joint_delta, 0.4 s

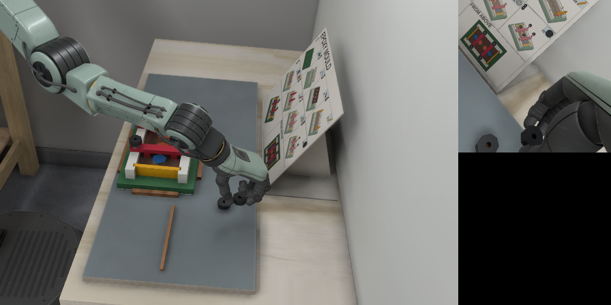R joints 34 50 47 29 -73 -53, 755 -325 87, 0 0 -100, 96 28 0, 23, tips 20 34 149, 31 76 150, 8 77 149, -13 49 71. Torso joints 696. Base. Camera 681 -1146 892, 4 77 -64, 100 0 7

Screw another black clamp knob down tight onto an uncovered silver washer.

R478433707491370560485t501516496i499492498m500493497r500501496 B500500500
